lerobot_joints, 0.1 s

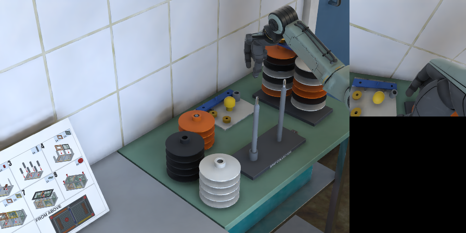R joints -6 14 100 -10 -80 24, 667 49 204, 1 9 -100, 95 -30 -1, 25, tips 20 26 149, 20 87 150, 8 52 90, -14 49 79. Torso joints 794. Base. Camera -613 1113 1213, 70 -41 -59, -53 -85 -3
{"j1.pos": -5.8, "j2.pos": 14.3, "j3.pos": 100.5, "j4.pos": -9.9, "j5.pos": -79.6, "j6.pos": 23.5, "grip.pos": 21, "thumb_x.pos": 19.6, "thumb_y.pos": 25.6, "thumb_z.pos": 148.6, "index_x.pos": 19.9, "index_y.pos": 86.6, "index_z.pos": 149.6, "middle_x.pos": 8.0, "middle_y.pos": 52.0, "middle_z.pos": 89.6, "ring_x.pos": -13.7, "ring_y.pos": 48.5, "ring_z.pos": 79.4, "t1.pos": 794.2, "forward.pos": 0.0, "left.pos": 0.0, "turn_left.pos": 0.0}

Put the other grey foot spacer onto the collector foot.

{"j1.pos": -6.8, "j2.pos": 19.3, "j3.pos": 88.7, "j4.pos": -15.7, "j5.pos": -74.3, "j6.pos": 33.4, "grip.pos": 21, "thumb_x.pos": 19.5, "thumb_y.pos": 25.2, "thumb_z.pos": 148.6, "index_x.pos": 19.8, "index_y.pos": 86.3, "index_z.pos": 149.5, "middle_x.pos": 8.1, "middle_y.pos": 52.2, "middle_z.pos": 89.1, "ring_x.pos": -13.7, "ring_y.pos": 48.5, "ring_z.pos": 79.5, "t1.pos": 794.2, "forward.pos": 0.0, "left.pos": 0.0, "turn_left.pos": 0.0}
